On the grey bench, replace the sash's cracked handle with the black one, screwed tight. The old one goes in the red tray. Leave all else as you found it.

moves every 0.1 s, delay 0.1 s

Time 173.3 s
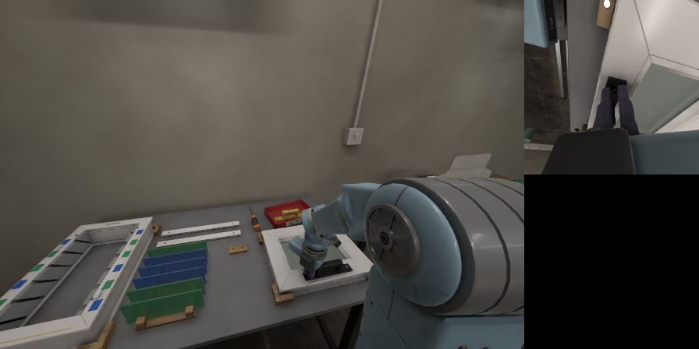C524 R539629343500600499440500580008e539528278

R498500500501547500500
R498500500501547500500
R498500500500548501500
R498500500500548501500
R498500500500548500500
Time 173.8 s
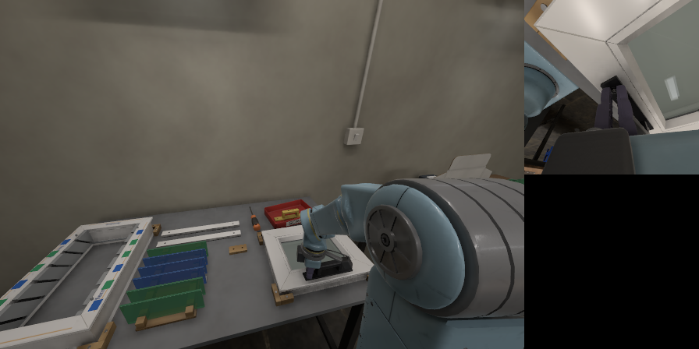C524 R538629343500600500524500597007e539528278

R498500501500548500500
R498500501500549501500
R498500501500547501500
R498500501500548501500
R499500502500548501500
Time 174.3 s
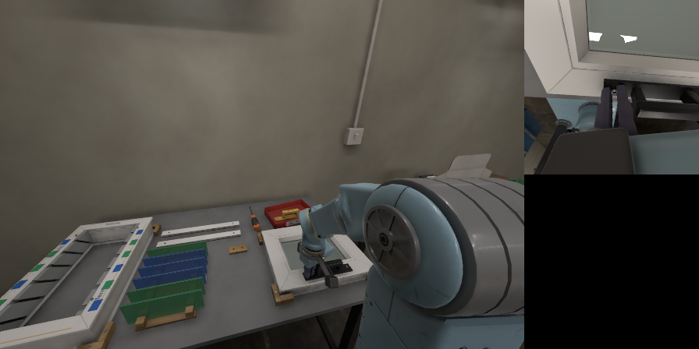C524 R537629343500600500591500541007e538528278

R499500502500549501500
R499500502499549501500
R499500502500550501500
R500500502500550501500
R500500502500551501500
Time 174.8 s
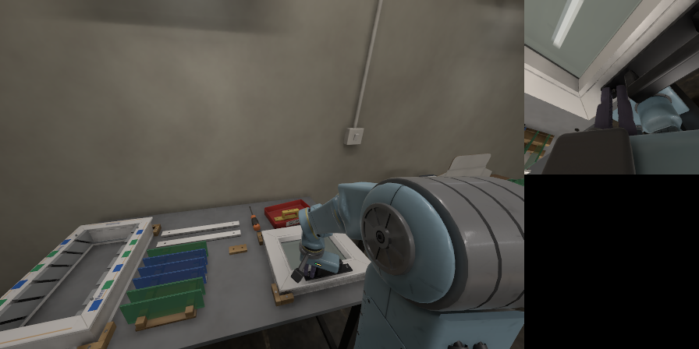C524 R537629344500600500583500444007e538528279

R500500501500551501500
R501500501500550501500
R501500501500551501500
R501500501500551501500
R501500500500549501500
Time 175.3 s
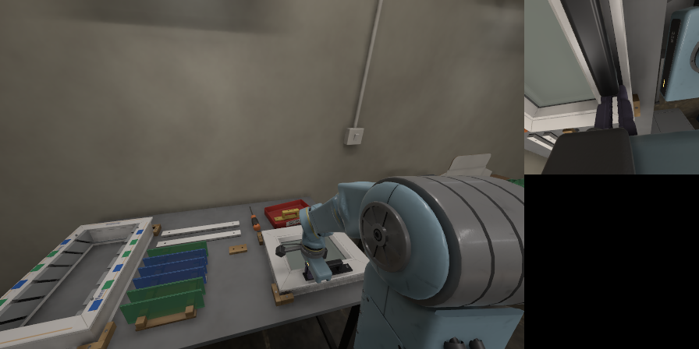C524 R538629345501600500502500400007e538528279

R501500500500549501500
R501500500500550501500
R501500500500551501500
R501500499500550501500
R500500499501545500500
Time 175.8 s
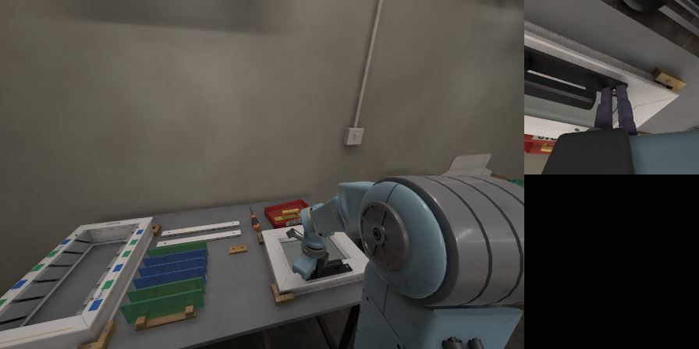C524 R539629344500600499421500439007e538528279

R500500499501537500500
R500500500500520501500
hold
hold
R500500501500492500510
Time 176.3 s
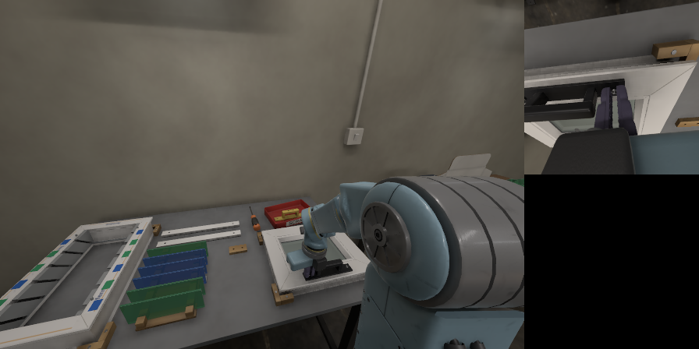C524 R539629344500600500405500470007e538528279

R500500501500483500505
R500500502501469500500
R500500502501458499500
R499500502500452499500
R498500502499451499500
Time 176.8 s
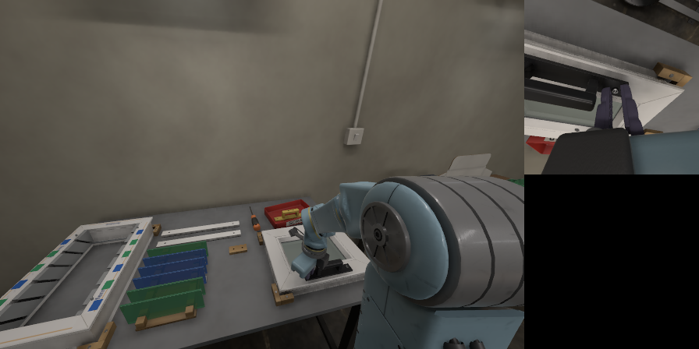C524 R539629345500600500439500421012e538528279

R498500502500450500500
R498500501500450500500
R497500500500450499500
R497501500500449499500
R498500499500449500500
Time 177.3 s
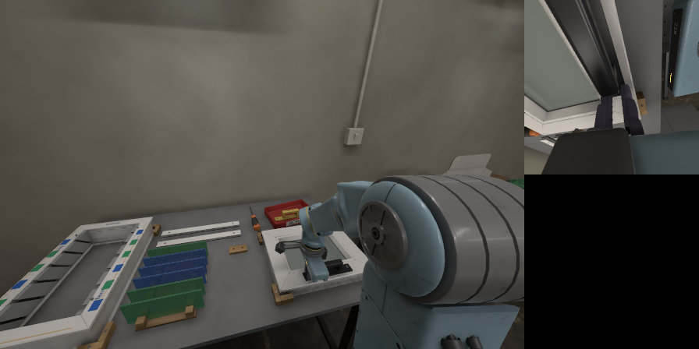C524 R538629345500600500529500404012e538528280

R498500498500450500500
R497500498500450499500
R498500498500450499500
R499500498500450499500
R499500497500450500500
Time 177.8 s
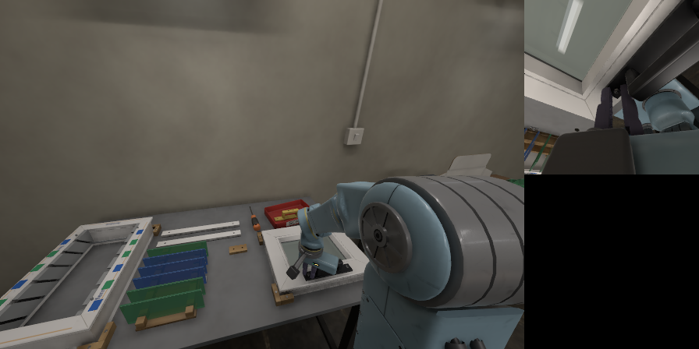C524 R537629344500600500595500467012e538528279

R500500497500450500500
R501500497500451499500
R501500497500450499500
R501500498500452500500
R501500498500452500500
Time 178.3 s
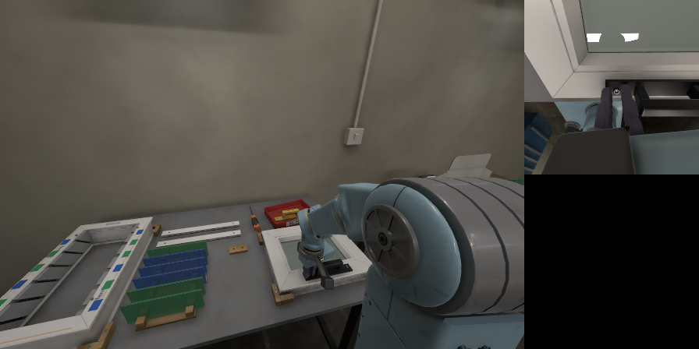C524 R537629343500600500582500557012e538528278

R502500498500452500500
R502500499501453500500
R502500499501452500500
R502500499500452499500
R503500500500453499500
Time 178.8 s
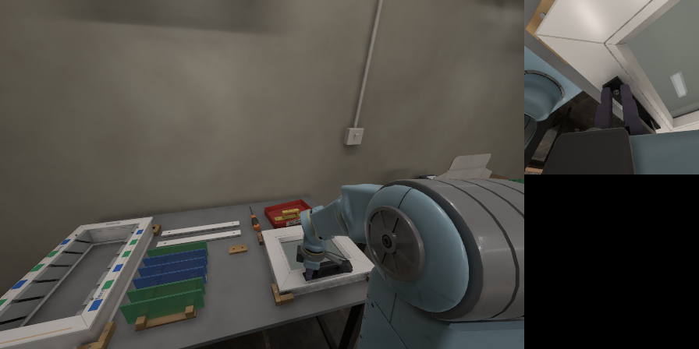C524 R538629342500600500507500600012e539528277

R503500501500452500500
R503500501500453500500
R502500502500455500500
R500500502500464500500
R500500502500480500500
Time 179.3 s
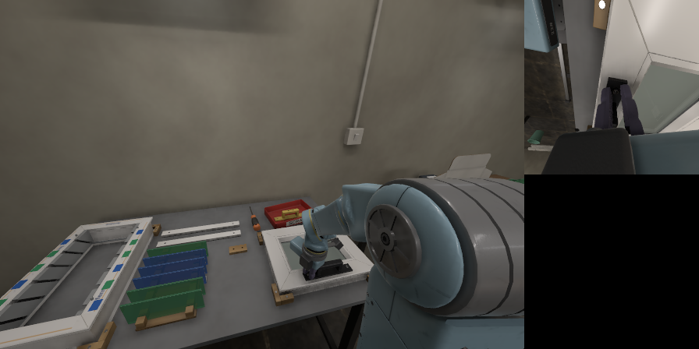C524 R539629343500600500431500572012e539528278

R500500501500494500500
hold
hold
R499500500500507500488
R499500500500516500500
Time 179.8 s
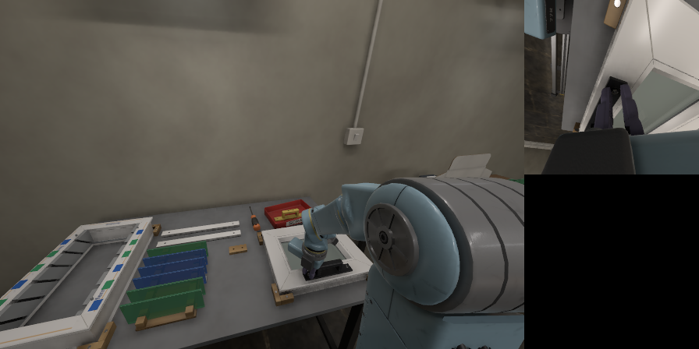C524 R539629343500600500428500570012e539528278

R498500500500530500500
R498500500500542500500
R498500500501548500500
R498500500501549500500
R498500500500548501500
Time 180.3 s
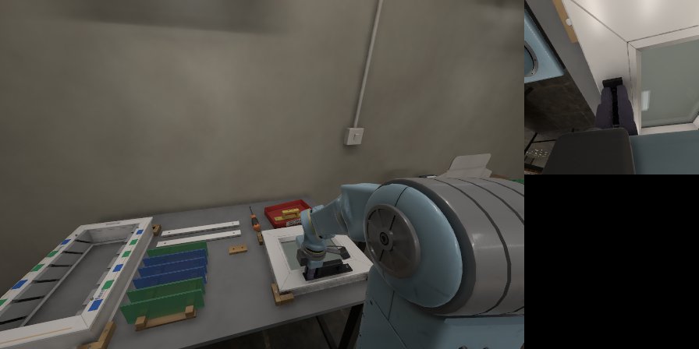C524 R538629343500600500487500599007e539528278

R498500500500549501500
R498500501500547500500
R498500501500548500500
R498500501500548501500
R498500501500548501500
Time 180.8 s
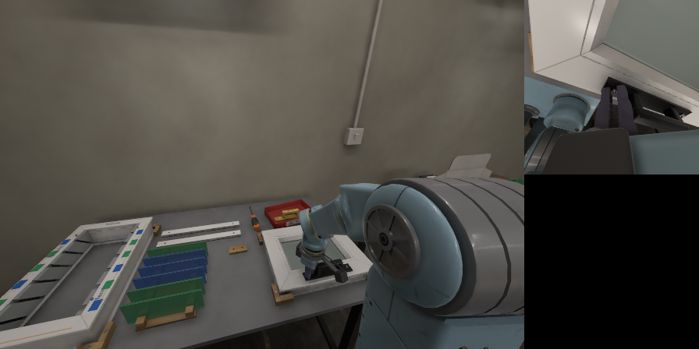C524 R537629343500600500577500563007e539528278

R499500502500547501500
R499500502500547501500
R499500502500549500500
R499500502500550500500
R500500502500550501500
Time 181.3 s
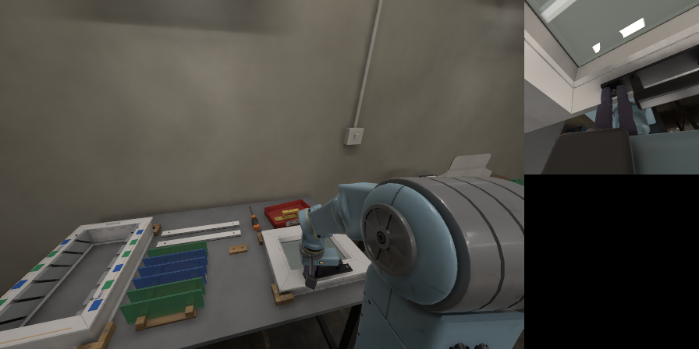C524 R537629344501600500599500487007e538528279

R500500502500551501500
R500500502500549501500
R500500501500549501500
R501500501500550501500
R501500501500551501500
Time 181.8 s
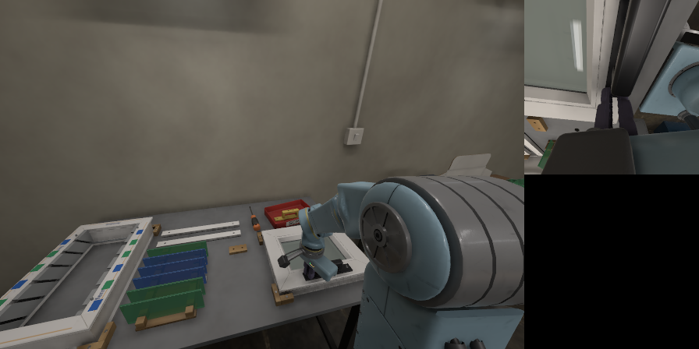C524 R538629345501600500548500412007e538528279

R501500501500550501500
R501500500500550501500
R501500500500551501500
R501500500500551501500
R501500499501550501500
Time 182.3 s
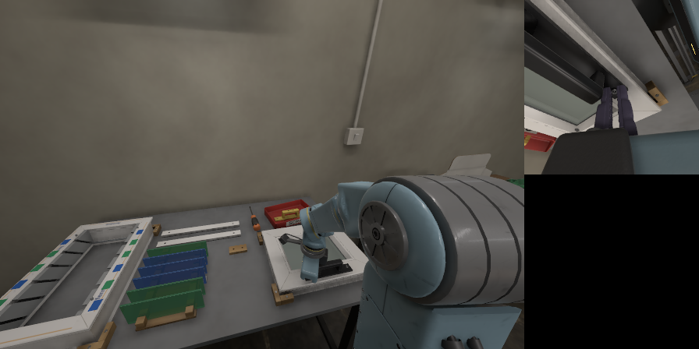C524 R539629345501600499448500415007e538528280

R501500499501548501500
R501500499500546501500
R500500499500536501500
R500500500500521500500
R500500500
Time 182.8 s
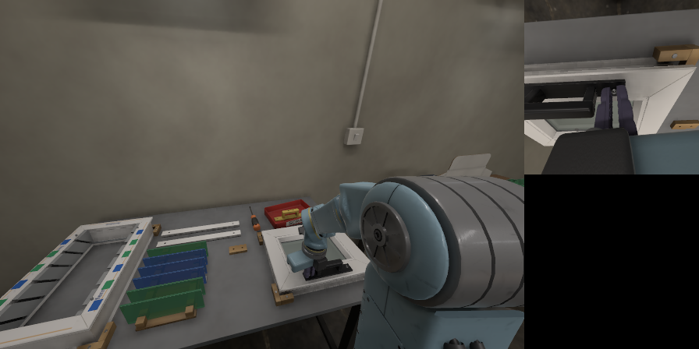C524 R539629344500600500405500468007e538528279

hold
hold
R500500501500492500510
R500500501500483500505
R500500502500470500500
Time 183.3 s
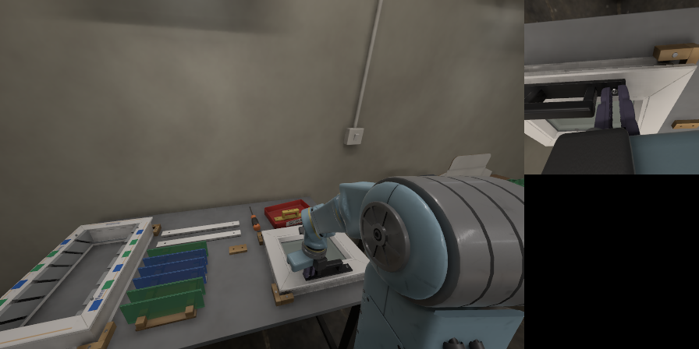C524 R539629344500600500408500462014e538528279

R500500502500459500500
R499500502500452500500
R498500502500451499500
R497500502500450499500
R498500501500451500500
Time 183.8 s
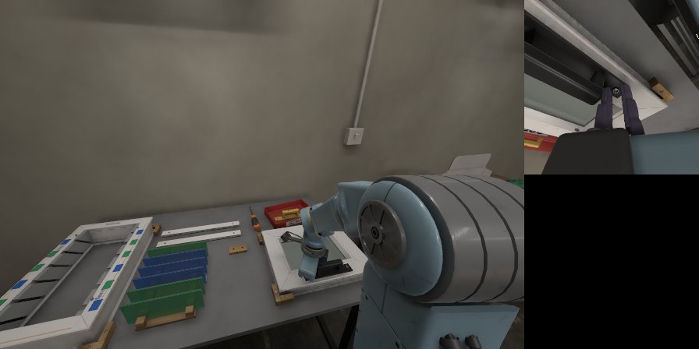C524 R538629345500600500473500404012e538528280

R498500500500450500500
R497500499500450499500
R497500499500451499500
R498500499500449500500
R498500498500450500500
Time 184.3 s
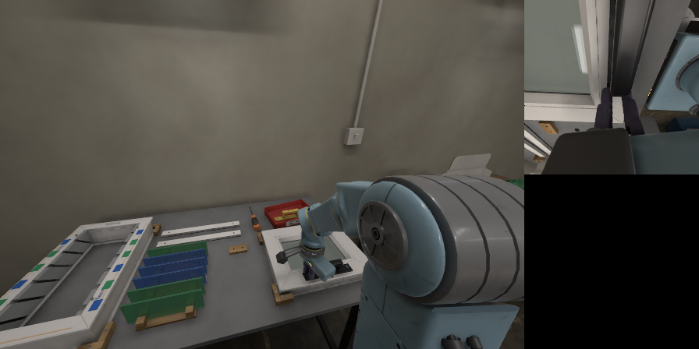C524 R537629345500600500562500422012e538528280

R498500498500450499500
R499500498500451499500
R499500497500450500500
R499500497500450500500
R500500497500450499500
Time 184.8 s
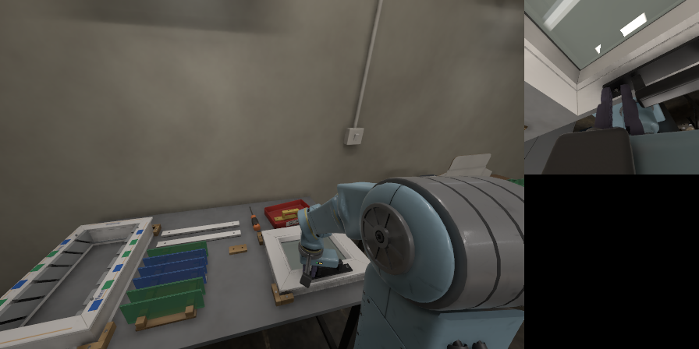C524 R536629344500600500600500495012e538528279

R501500497500451499500
R502500497500452500500
R502500498500453500500
R502500499500453500500
R502500499500452500500
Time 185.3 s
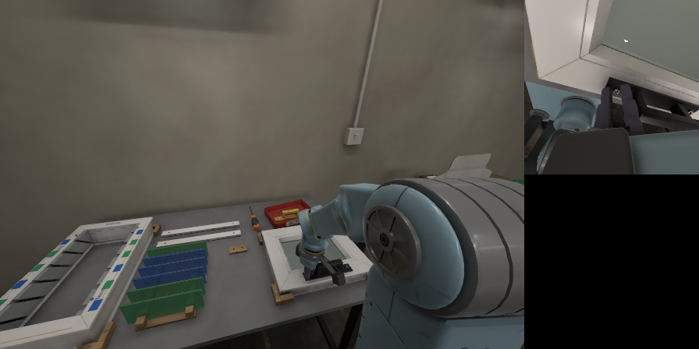C524 R537629343500600500557500582012e539528278

R502500499500452500500
R502500499501452500500
R503500500501452499500
R503500500500451499500
R502500501500454500500
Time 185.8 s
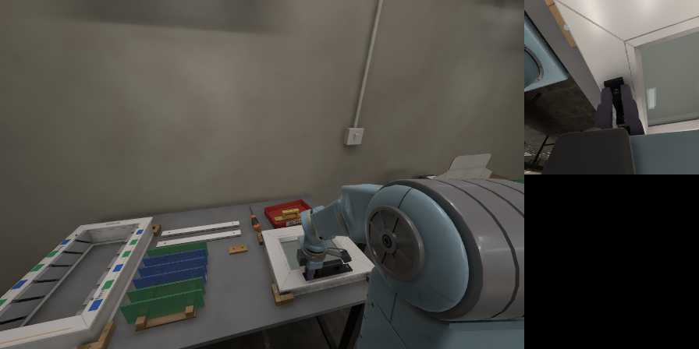C524 R538629342500600500470500595012e539528277

R501500502500456500500
R501500503500463500500
R500500502500479500500
hold
hold
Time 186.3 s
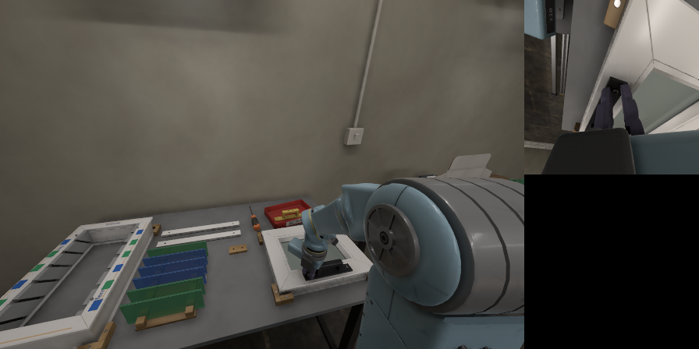C524 R539629343500600500427500568012e539528278

R499500500500507500487
R499500500500517500500
R499500500500531500500
R498500500500542501500
R498500500500547501500
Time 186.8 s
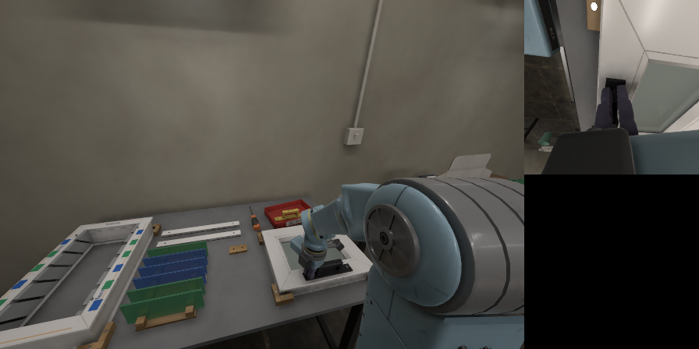C524 R539629343500600500454500589007e539528278

R498500500500548500500
R498500500500547500500
R498500500500548500500
R498500500500547500500
R498500501500548501500
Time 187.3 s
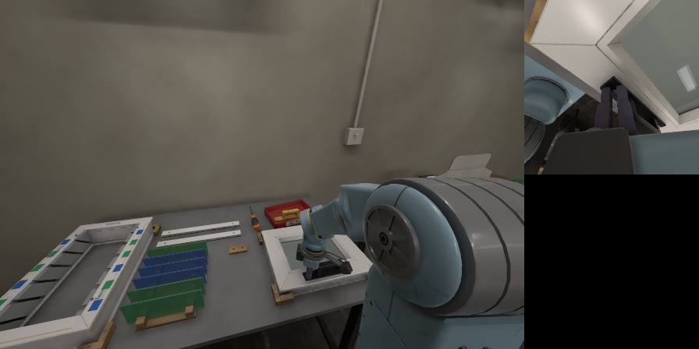C524 R538629343500600500541500591007e539528278

R498500501500548501500
R498500501500548500500
R499500501500548500500
R499500501500548501500
R499500501500549501500
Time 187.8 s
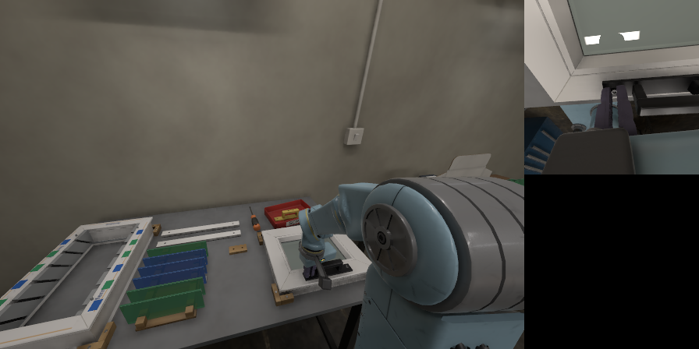C524 R537629344500600500599500514007e538528278

R499500502500549501500
R499500502500549501500
R500500501500550501500
R500500501500551501500
R500500501500550501500
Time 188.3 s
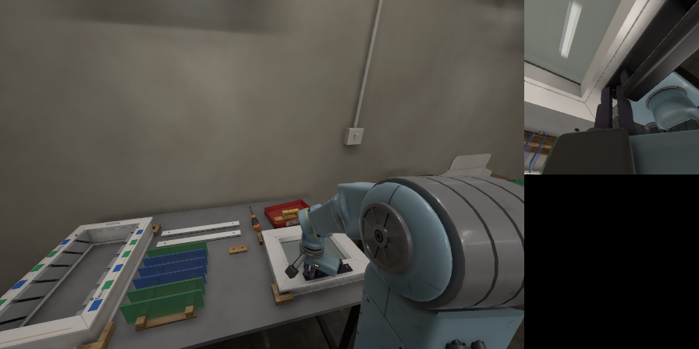C524 R537629344501600500570500429007e538528279

R500500501500550501500
R501500501500551501500
R501500501500549501500
R501500500500550501500
R501500500501550501500
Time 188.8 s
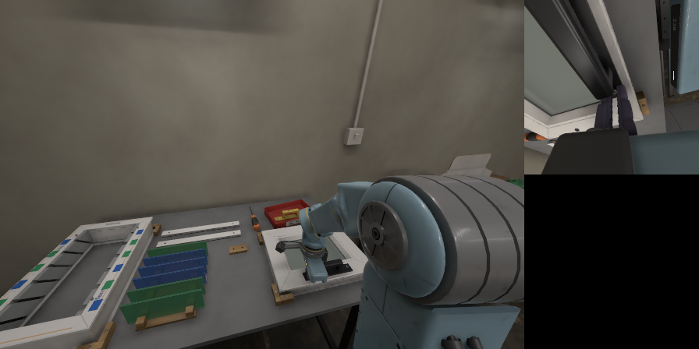C524 R538629345501600500484500401007e538528280

R501500500501550501500
R501500500500550501500
R501500499500549501500
R500500499501546501500
R500500499501537501500
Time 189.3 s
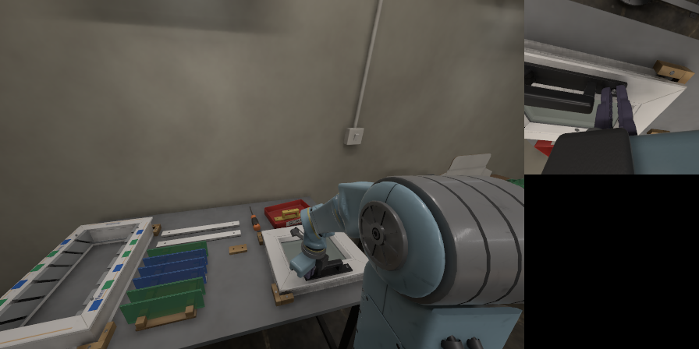C524 R539629344500600500412500453007e538528279

R500500500500521500500
R500500500500507500500
hold
hold
R500500500500500500540
R500500500500500500540
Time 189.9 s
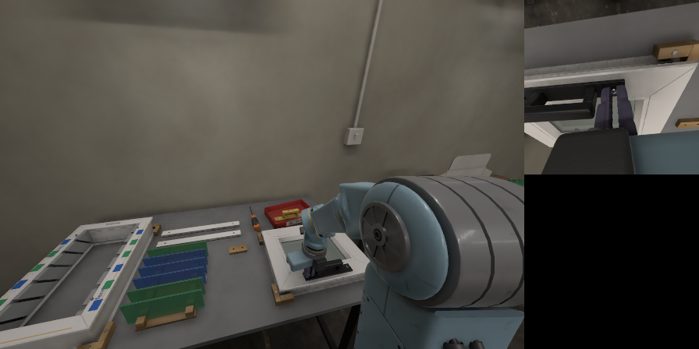C524 R539629344500600500405500470007e538528279

R500500500500500500540
R499500500500500500532
hold
hold
R500500500
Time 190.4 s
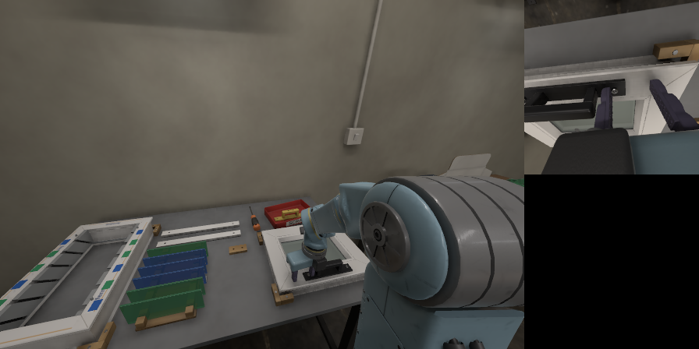C524 R539629344500600500405500470049e538528279

R501500500
R501497501
R501486500
R500477501500498500500
R497472505500494500500
R493476513500488500500
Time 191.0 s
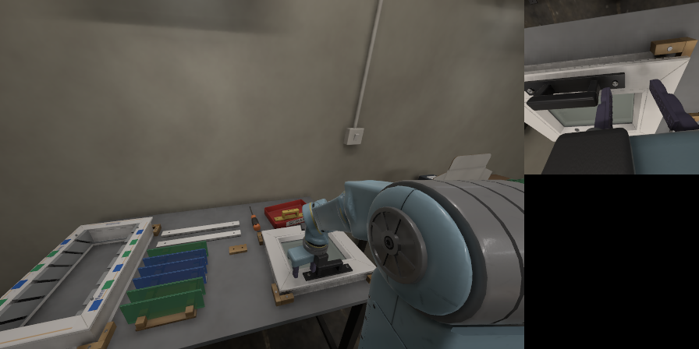C524 R539622345500600500405500467049e539528275

R487483524500477500500
R481491534500467500500
R475497541500459500500
R472499544500454500500
R468501547500451499500
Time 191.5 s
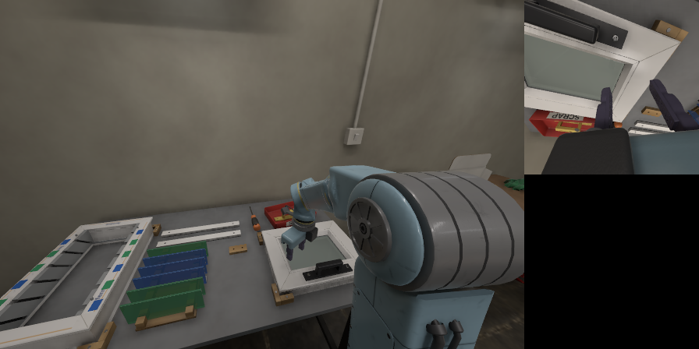C524 R531615359500600500431500428049e536529285

R469501544501452499500
R467500543501450500500
R468500540500451500500
R468500538500451500500
R469500536501452500500
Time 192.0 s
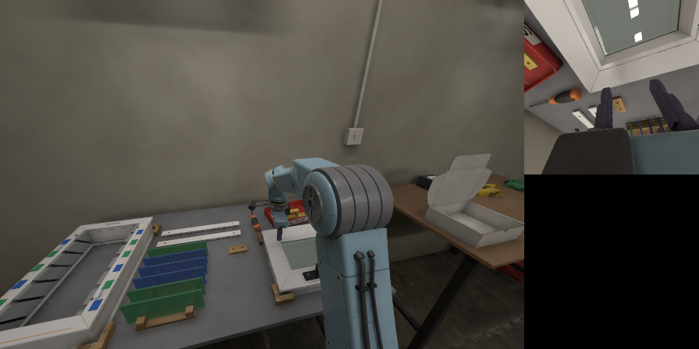C524 R512616385500600499526499404049e529539312

R470500534501451500500
R470500534500450500500
R472500532500451500500
R475500531501452500500
R478502528501455500500
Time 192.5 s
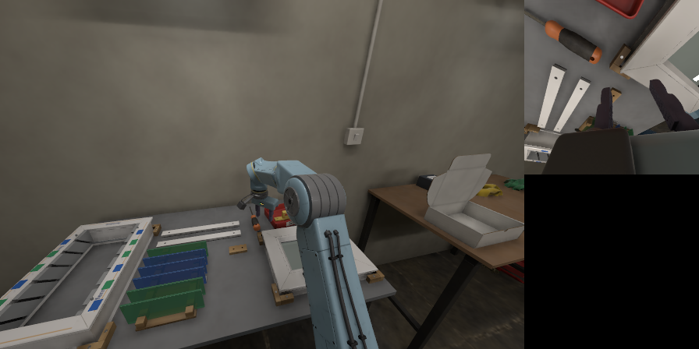C524 R498616402500600499589500455049e526549327

R481506526501459500500
R486514520501468500500e497523523
R491521513501477500500
R496526507500488500500
R497526502
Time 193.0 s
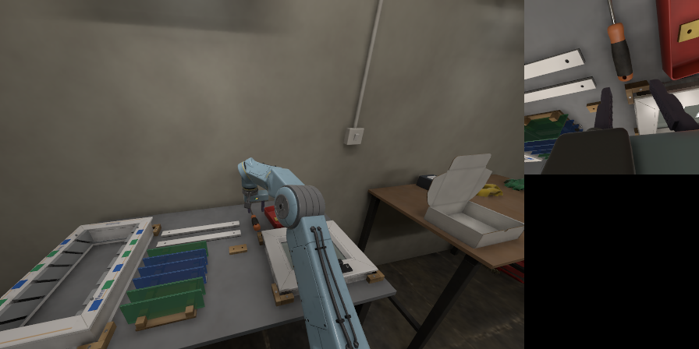C524 R489621414500600500598500521049e523562340

R499521501
R500511500501500501500
R500504500
R501501500
hold
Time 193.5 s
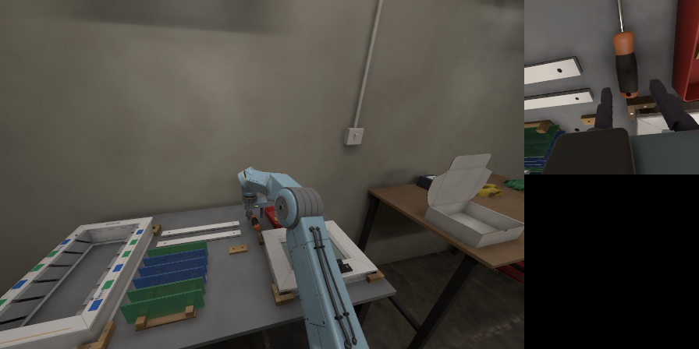C524 R488630415500600500597500524049e523564342

hold
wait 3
R500508501500501500500
R501516502
R501521502
R501519501
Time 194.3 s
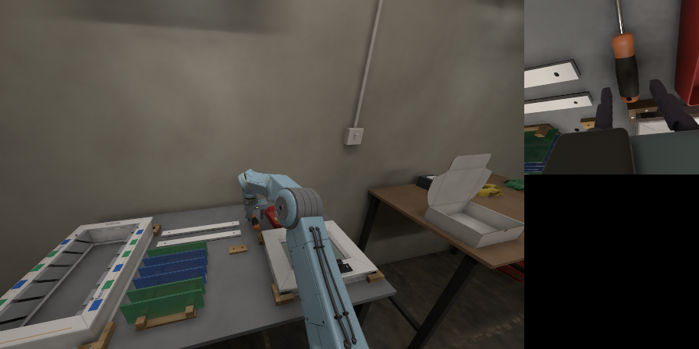C524 R488634415500600500597500523049e523565343

R500515500
R501510500
R504504500
R506501501
R504500501
